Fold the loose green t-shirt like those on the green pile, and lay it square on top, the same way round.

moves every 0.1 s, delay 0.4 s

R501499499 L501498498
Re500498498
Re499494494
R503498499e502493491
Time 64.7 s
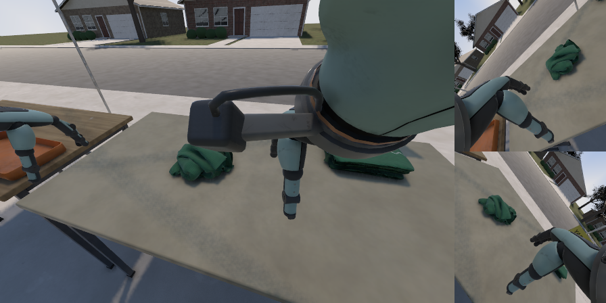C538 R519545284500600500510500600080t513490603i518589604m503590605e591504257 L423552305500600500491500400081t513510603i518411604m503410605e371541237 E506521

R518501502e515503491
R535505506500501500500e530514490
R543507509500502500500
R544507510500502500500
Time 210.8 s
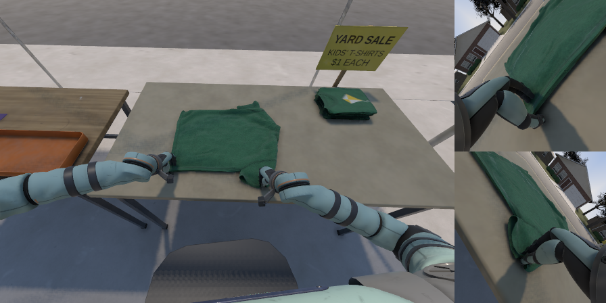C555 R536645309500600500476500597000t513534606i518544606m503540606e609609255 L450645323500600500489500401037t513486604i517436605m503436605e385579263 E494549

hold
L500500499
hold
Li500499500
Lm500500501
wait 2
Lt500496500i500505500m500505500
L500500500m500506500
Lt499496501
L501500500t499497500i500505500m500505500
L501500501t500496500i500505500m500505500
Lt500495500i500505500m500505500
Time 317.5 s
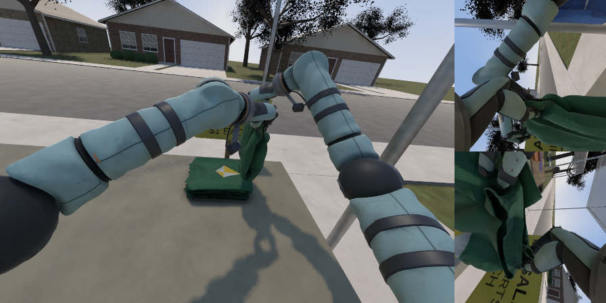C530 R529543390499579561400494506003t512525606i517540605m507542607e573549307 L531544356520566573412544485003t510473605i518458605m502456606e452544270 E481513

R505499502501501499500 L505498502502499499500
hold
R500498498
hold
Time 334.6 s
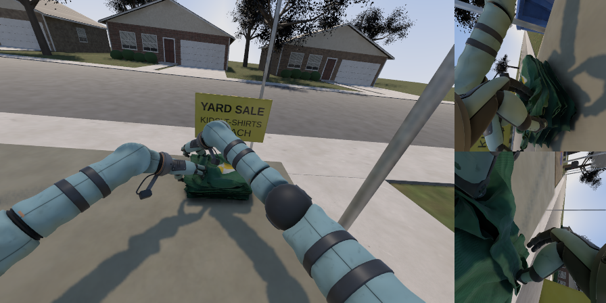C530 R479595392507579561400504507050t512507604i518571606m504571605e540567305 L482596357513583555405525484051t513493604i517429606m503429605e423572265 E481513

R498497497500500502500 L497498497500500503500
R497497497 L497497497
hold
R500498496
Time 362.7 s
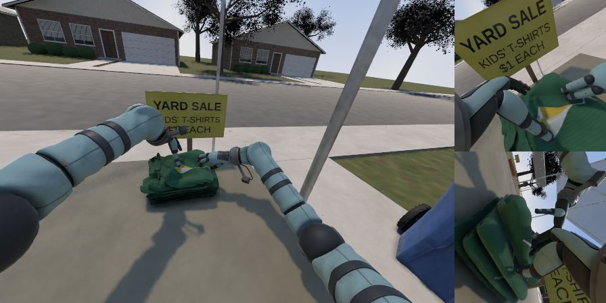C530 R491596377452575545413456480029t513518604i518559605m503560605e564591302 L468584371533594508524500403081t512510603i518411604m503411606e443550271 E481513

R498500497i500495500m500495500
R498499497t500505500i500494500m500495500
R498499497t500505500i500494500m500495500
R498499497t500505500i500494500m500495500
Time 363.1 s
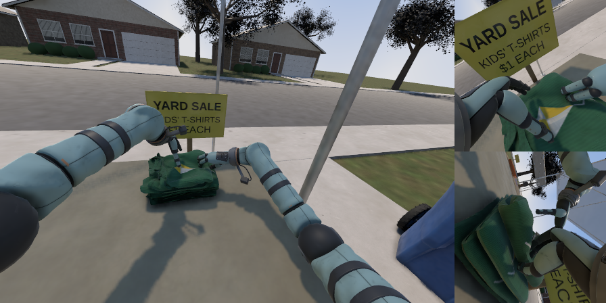C530 R490597377452575545413456480019t513522605i518554605m503554605e564591302 L468584371533594508524500403081t512510603i518411604m503411606e443550271 E481513

R498499498t500505500i500493499m500495500
R498499498t500506500i500493499m500495500
Rt500506499i500493498m500494499
Rt500508499m500494499
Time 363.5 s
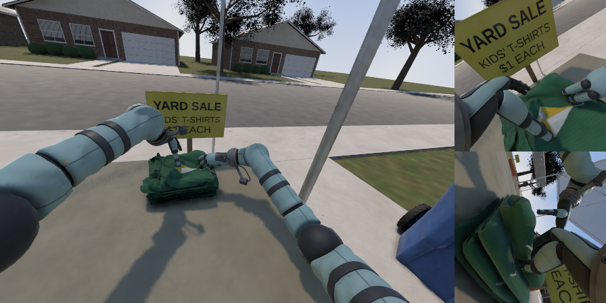C530 R489598377452575545413456480008t513527605i518548606m503548605e564592301 L468584371533594508524500403081t512510603i518411604m503411606e443550271 E481513

R500497499t501511496i499493497m501496498
Rt503525490i497484493m501492496
R502497500t505537480i496475487m502487492
R503497500t506540476i496473484m501485491
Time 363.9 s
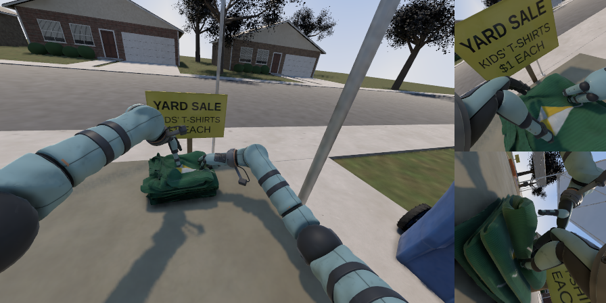C530 R489598376452575545413456480002t512529606i518544606m503543606e563592301 L468584371533594508524500403081t512510603i518411604m503411606e443550271 E481513

R503497500m502485491
R504497501
R505497502t506540476i496474484
R505498502
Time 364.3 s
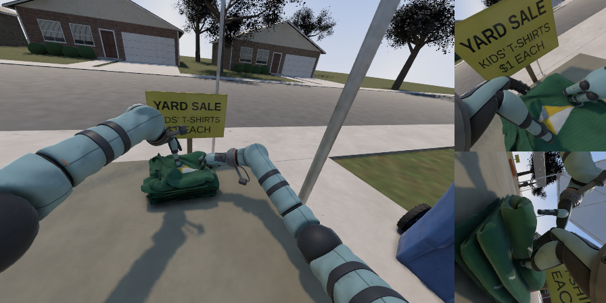C530 R489598377452575545413456480000t513530605i519542606m503543606e563592302 L468584371533594508524500403081t512510603i518411604m503411606e443550271 E481513

R505498502
R505498502
R504498501
R504498501
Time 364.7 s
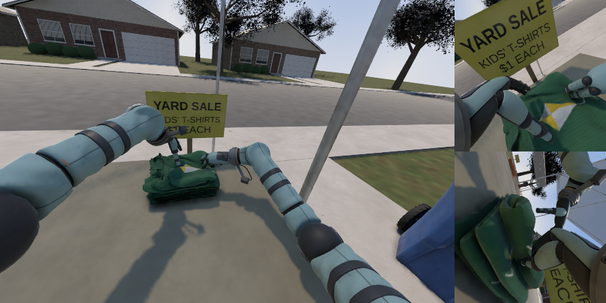C530 R491597378452575545413456480000t513531605i518542606m503543606e564591302 L468584371533594508524500403081t512510603i518411604m503411606e443550271 E481513

R503499501
R503499500
R502499499
R501499499
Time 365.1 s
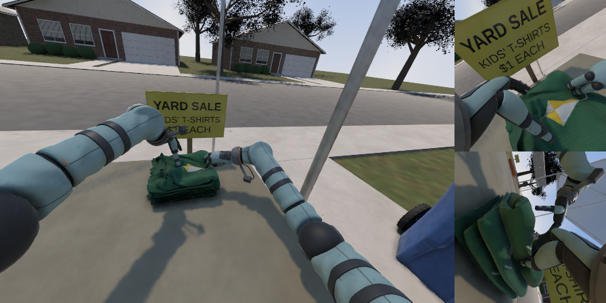C530 R493597379452575545413456480000t513531605i518542606m503543606e564590302 L468584371533594508524500403081t512510603i518411604m503411606e443550271 E481513

hold
hold
hold
hold
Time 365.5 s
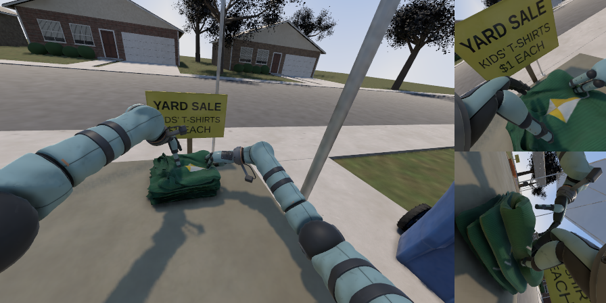C530 R494597380452575545413456480000t513531605i518542606m503543606e564590302 L468584371533594508524500403081t512510603i518411604m503411606e443550271 E481513

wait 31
L501500496
L502501496501499500500
L502502496
L502503497501500500500
L502504497501500500500
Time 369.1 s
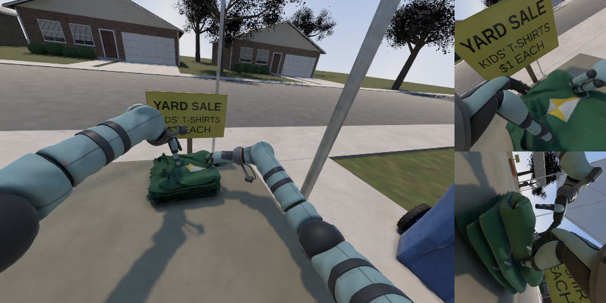C530 R494598380452575545413456480000t513531605i518542606m503543606e564589302 L468584371533594508524500403081t512510603i518411604m503411606e443550271 E481513

L502504497
L502504497501499500500
L502504497502499500500
L501504497
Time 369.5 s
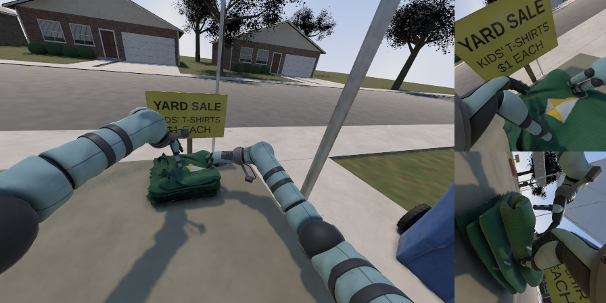C530 R494598380452575545413456480000t513531605i518542606m503543606e564589302 L469586371533594510525501403081t512510603i518411604m503411606e442551271 E481513

L501505496501500500500
L500506496501500501500
L498506496501499501500
L497507496
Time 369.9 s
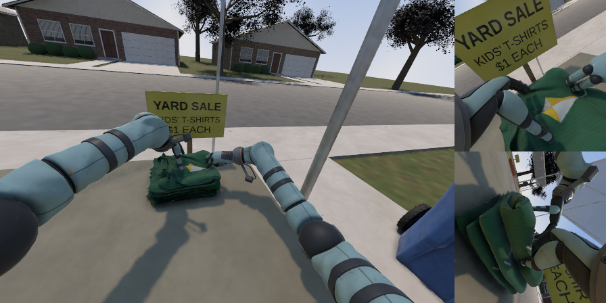C530 R494598380452575545413456480000t513531605i518542606m503543606e564589302 L470589371533594512526503403081t512510603i518411604m503411606e441552271 E481513

L496507495
L494505495
L492504495
L492504494e493501499
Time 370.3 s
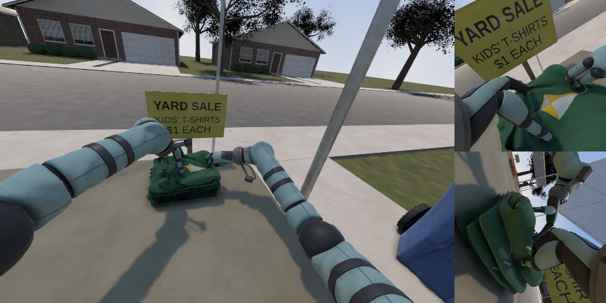C530 R494598380452575545413456480000t513531605i518542606m503543606e564589302 L470592371531594513527504404081t512510603i518411604m503411606e440554271 E481513

L491502494
L490500494
L489499494
L488498494
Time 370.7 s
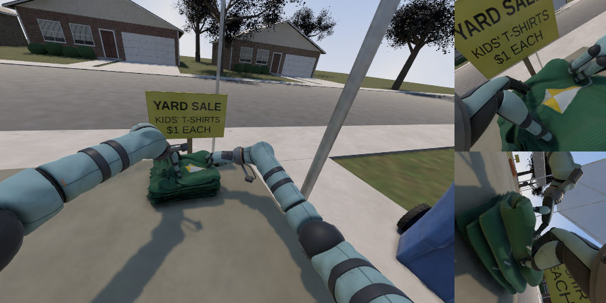C530 R494598380452575545413456480000t513531605i518542606m503543606e564589302 L467596370532594513527504404081t513510603i518411604m503411606e436555271 E481513

L488497494
L489497494
L488498494
L488498494
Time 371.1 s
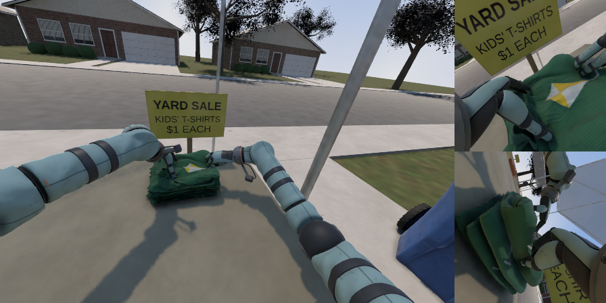C530 R494597380452575545413456480000t513531605i518542606m503543606e564589302 L463596369532594513527505404081t513510603i518411604m503411606e431554269 E481513

L488498494
L489499494
L489500494t500501500
L489500494
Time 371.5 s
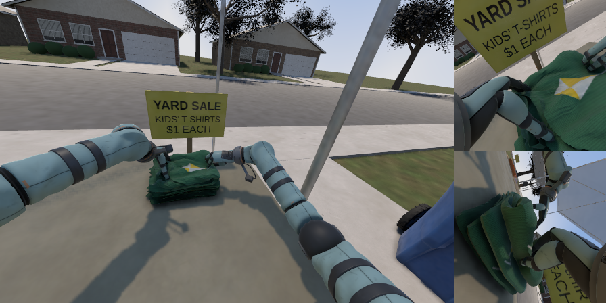C530 R494597380452575545413456480000t513531605i518542606m503543606e564589302 L458596367532594513527504404081t513510603i518411604m503411606e426554268 E481513

L488499494
L488499495
L489499495m500499499
L489499495t499499500
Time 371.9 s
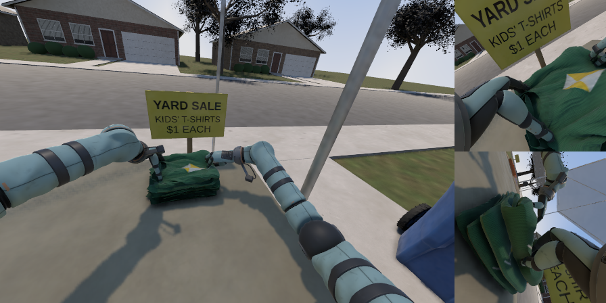C530 R494597380452575545413456480000t513531605i518542606m503543606e564589302 L453596365532594513527504404081t513511603i518411604m503411606e421554266 E481513

L489499494
L490498494
L489497495
L489497495m500501501
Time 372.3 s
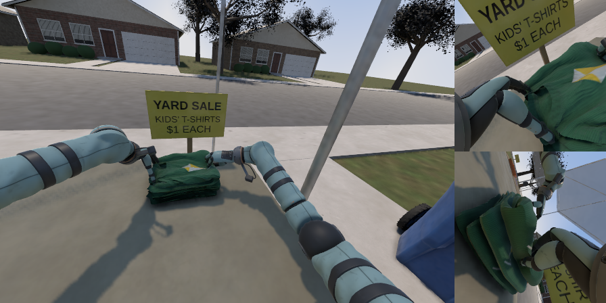C530 R494597380452575545413456480000t513531605i518542606m503543606e564589302 L448596364532594513527505404081t513511603i518411604m503410605e417554264 E481513

L490496494
L490495494
L491494495
L492494495
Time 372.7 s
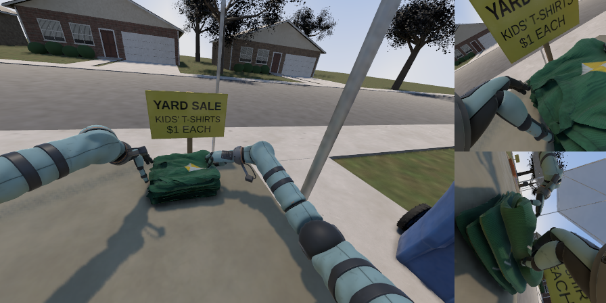C530 R495597380452575545413456480000t513531605i518542606m503543606e564589302 L443596362532594513527504404081t512510603i518411604m503410605e414554262 E481513

L493493495e498497498
L494492495
L496491495
L498491496
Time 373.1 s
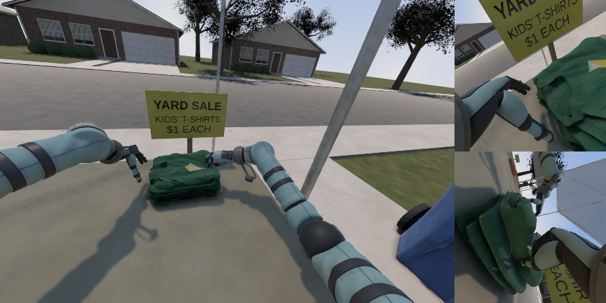C530 R495597380452575545413456480000t513531605i518542606m503543606e564589302 L439594361532594513527504404081t512510603i518411604m503411606e410554260 E481513

L498491496
L498492496
L499492496
L500491497
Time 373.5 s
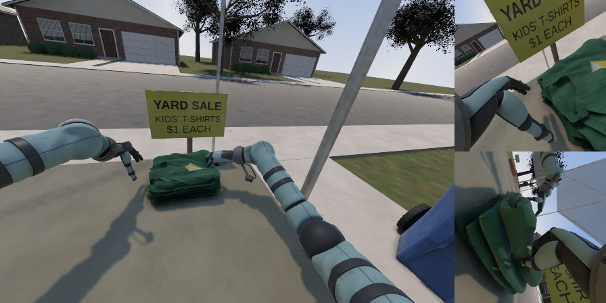C530 R495597380452575545413456480000t513531605i518542606m503543606e564589302 L436592359532594513527505404081t512510603i518411604m503411606e408552259 E481513

L500491497
L500491497
L501492497
L501493497
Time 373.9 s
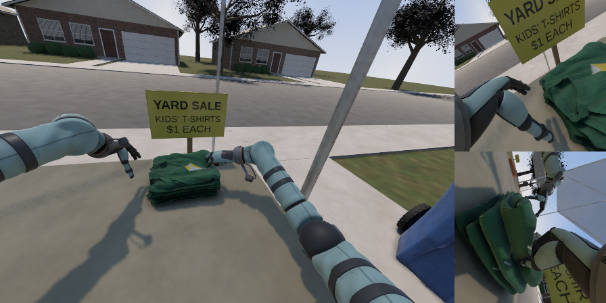C530 R495597380452575545413456480000t513531605i518542606m503543606e564589302 L435589358532594513527504404081t512510603i518411604m503411606e407550258 E481513

L501493497
L501493497
L500494497
L500496498
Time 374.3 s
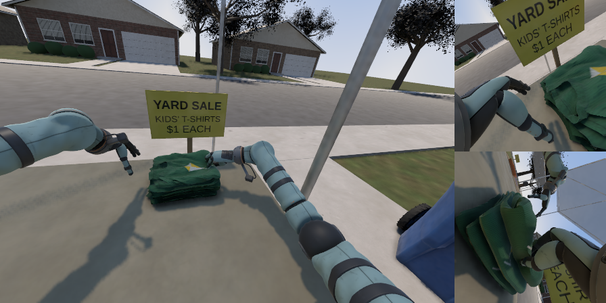C530 R495597380452575545413456480000t513531605i518542606m503543606e564589302 L435586358532594513527504404081t512510603i518411604m503411606e407549257 E481513

hold
hold
hold
hold
